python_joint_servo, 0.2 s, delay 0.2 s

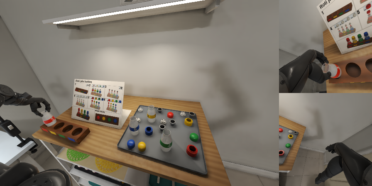R joints 123 35 -60 97 84 -115 58, 446 -157 408, 0 0 -100, 100 0 0, 96, tips 15 -12 123, 21 106 124, 4 106 125, -13 107 122, -28 104 102. L joints 87 117 -76 49 109 -65 -32, 104 865 134, 0 -1 -100, -78 -62 0, 29, tips 15 -25 124, 24 -68 125, 6 -70 125, -10 -43 56, -22 -42 51. Torso joints 216. Base. Camera 122 62 509, 65 58 -49, 63 -77 -7
right.servo_j([2.150, 0.612, -1.039, 1.687, 1.458, -2.007, 1.012])
right.gripper.move(0.096)
right.move_thumb(0.015, -0.012, 0.123)
right.move_index(0.021, 0.106, 0.124)
right.move_middle(0.004, 0.106, 0.125)
right.move_ring(-0.013, 0.107, 0.122)
right.move_little(-0.028, 0.104, 0.102)
left.servo_j([1.521, 2.035, -1.335, 0.847, 1.900, -1.127, -0.560])
left.gripper.move(0.029)
left.move_thumb(0.015, -0.025, 0.124)
left.move_index(0.024, -0.068, 0.125)
left.move_middle(0.006, -0.070, 0.125)
left.move_ring(-0.010, -0.043, 0.056)
left.move_little(-0.022, -0.042, 0.051)
torso.move(0.216)
base.move(0.000, 0.000, 0.000)

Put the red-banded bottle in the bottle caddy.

right.servo_j([2.152, 0.607, -1.040, 1.685, 1.457, -2.008, 1.014])
left.servo_j([1.554, 2.032, -1.387, 0.844, 1.907, -1.103, -0.571])
left.gripper.move(0.014)
left.move_thumb(0.016, -0.040, 0.120)
left.move_index(0.023, -0.061, 0.123)
left.move_middle(0.006, -0.062, 0.122)
left.move_ring(-0.010, -0.042, 0.056)
